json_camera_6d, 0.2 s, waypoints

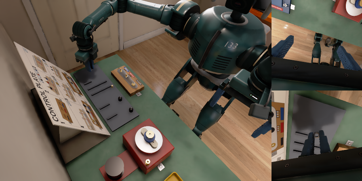R -227 -113 863, -5 63 78, 42 -69 59, 14. L 258 68 452, -5 63 78, -67 -60 44, 110. Base. Camera 678, 5 -63 -78
{"right": {"position": [-0.227, -0.113, 0.863], "rotation": [-0.906, -0.354, 0.232, 0.421, -0.693, 0.586], "gripper": 0.014}, "left": {"position": [0.258, 0.068, 0.452], "rotation": [-0.741, 0.501, -0.447, -0.670, -0.598, 0.440], "gripper": 0.110}, "base": [0.000, 0.000, 0.000]}

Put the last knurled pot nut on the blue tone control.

{"right": {"position": [-0.178, -0.120, 0.863], "rotation": [-0.999, -0.012, -0.045, -0.019, -0.783, 0.622], "gripper": 0.000}, "left": {"position": [0.258, 0.068, 0.452], "rotation": [-0.741, 0.501, -0.447, -0.670, -0.598, 0.440], "gripper": 0.110}, "base": [0.000, 0.000, 0.000]}
